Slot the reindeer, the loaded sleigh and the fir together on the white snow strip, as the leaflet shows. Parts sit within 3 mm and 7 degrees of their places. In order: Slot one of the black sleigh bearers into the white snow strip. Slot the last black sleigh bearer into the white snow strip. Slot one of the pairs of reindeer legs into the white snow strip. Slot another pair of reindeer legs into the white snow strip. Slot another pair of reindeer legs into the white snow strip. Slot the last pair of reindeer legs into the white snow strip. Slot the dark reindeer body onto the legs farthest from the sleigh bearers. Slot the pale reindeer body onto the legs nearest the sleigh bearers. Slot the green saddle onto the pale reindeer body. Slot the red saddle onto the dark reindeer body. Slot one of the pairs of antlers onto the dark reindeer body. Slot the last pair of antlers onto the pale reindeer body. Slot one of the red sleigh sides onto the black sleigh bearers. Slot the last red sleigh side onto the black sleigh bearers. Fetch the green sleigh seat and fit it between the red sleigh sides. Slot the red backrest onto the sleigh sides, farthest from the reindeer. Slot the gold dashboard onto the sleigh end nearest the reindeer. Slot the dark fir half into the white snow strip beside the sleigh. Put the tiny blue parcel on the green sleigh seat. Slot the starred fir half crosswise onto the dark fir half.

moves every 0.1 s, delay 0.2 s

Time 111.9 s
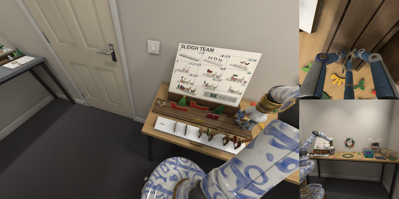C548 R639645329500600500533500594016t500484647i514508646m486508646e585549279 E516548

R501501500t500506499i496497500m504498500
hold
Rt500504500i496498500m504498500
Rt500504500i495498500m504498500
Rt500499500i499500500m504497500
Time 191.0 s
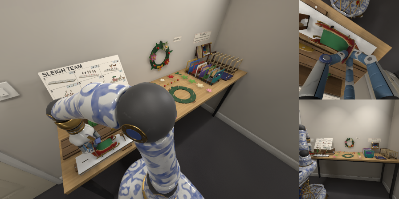C543 R435630308504600499419502441004t500488647i507506647m492506647e501536279 E462542

R500498500t500496500i506502500
R500495500t500498500
R500490500m498501500
R501483501500502500500
R502476504500506500500m499500500
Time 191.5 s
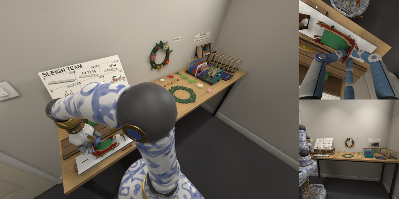C543 R435629308504600499419502441015t500484646i513508646m488508646e502536279 E462542

R505473512500514500500
R508475521500520500500
R511482528500524500500
R512489531501526500500
R512496532501527500500
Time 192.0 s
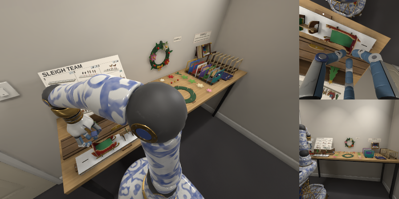C543 R436617312503600498410502457016t500484646i514508646m486508646e505536279 E462542

R511501531501527500500
R511504529501527500500
R511507528501528500500
R511511527501528500500
R510515526502528500500
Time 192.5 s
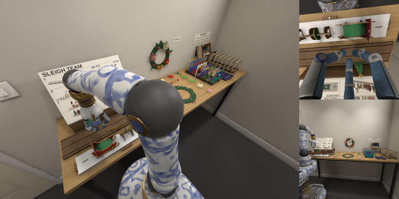C543 R442615328502600497400502504016t500484646i514508646m486508646e504536281 E462542

R509519524502527500500
R508523522501527501500
R507527519501527501500
R506530515501525500500e485504506
R504531510501522500500
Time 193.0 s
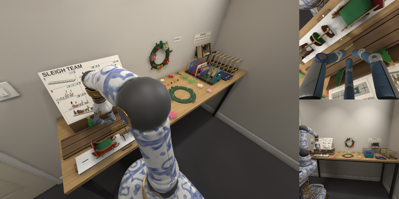C543 R447624342501600498415501552016t500484646i514508646m486508646e499537285 E462542

R502532507501519500500
R502529504501514501500
R501524501501507501500
R500516500501503500500
R500511500
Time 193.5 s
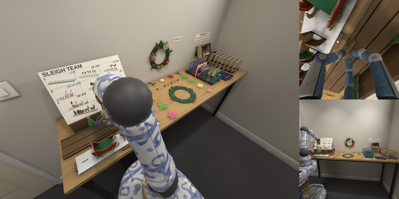C543 R449640347500600499440501580016t500484646i514508646m486508646e491539289 E462542

hold
hold
hold
hold
R500501500t500502500i498499500m502499500
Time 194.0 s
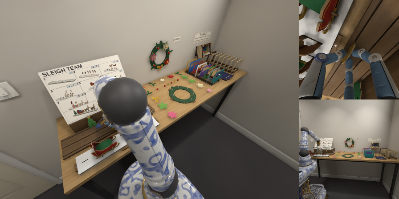C543 R449645347500600500442500582016t500484646i514508646m486508646e489540290 E462542

R501501500t500505500i496497500m504498500
R501501500
Rt500505500i496497500m504498500
Rt500505500i496498500m504497500
Rt500499500i495497500m504497500
Rt500499500i500500499m505497500
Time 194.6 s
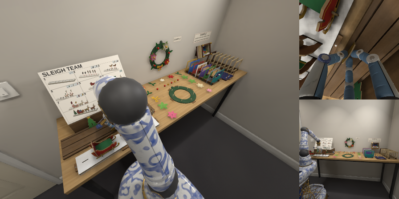C543 R450646347500600500442500582008t500488647i510506647m490506647e489540290 E462542

R500499500i501500499m505496499
R500495500t500506498i495497497m504497497
R500489500500499500500t500509496i491494495m507495494
R500481499500494500500t500511495i487493493m510494492
R500475498500489500500i489493494
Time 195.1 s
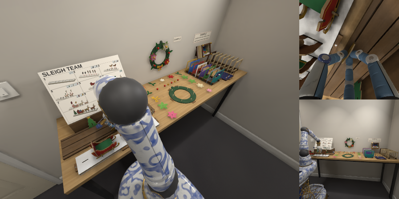C543 R450645347500600500442500582004t500488647i509505646m494504647e489540290 E462542

R501474494500481500500
R502478489499474499500
R501481486499470499500
R501485485500470499500
R502488484500470499500
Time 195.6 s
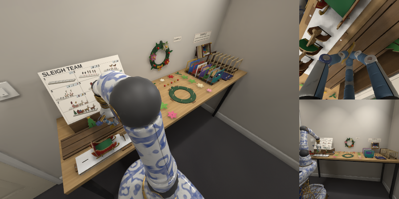C543 R450634344500600500423500564001t500490647i506504646m494504646e496538286 E462542

R502489483499470499500
R501491483499470499500
R501492483500470499500
R502493482500471499500
R502493481499471499500
